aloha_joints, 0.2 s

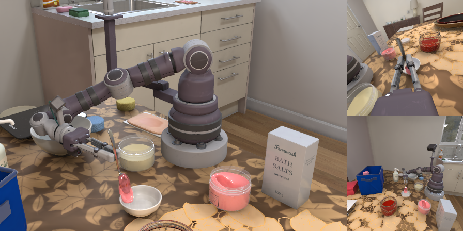R joints 40 104 64 27 -4 113 65, 270 18 108, -26 96 -10, 96 26 1, 6. Camera 645 576 492, -64 -65 -41, -71 70 1
[0.700, 1.820, 1.125, 0.470, -0.073, 1.977, 1.126, 0.07]

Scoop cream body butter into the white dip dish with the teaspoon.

[0.807, 1.730, 1.084, 0.782, -0.031, 1.789, 1.092, 0.00]
